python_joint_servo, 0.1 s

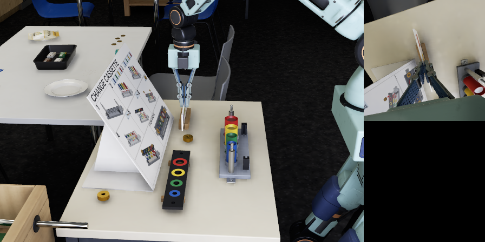R joints 20 50 -16 84 17 47 -132, 523 -294 876, 0 0 -100, -100 0 0, 3. Torso joints 388. Base. Camera 408 1173 1548, 8 -89 -45, -100 -8 -2
arm.servo_j([0.353, 0.877, -0.278, 1.473, 0.289, 0.827, -2.299])
arm.gripper.move(0.003)
torso.move(0.388)
base.move(0.000, 0.000, 0.000)

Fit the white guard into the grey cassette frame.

arm.servo_j([0.344, 0.802, -0.289, 1.478, 0.264, 0.896, -2.281])
arm.gripper.move(0.000)
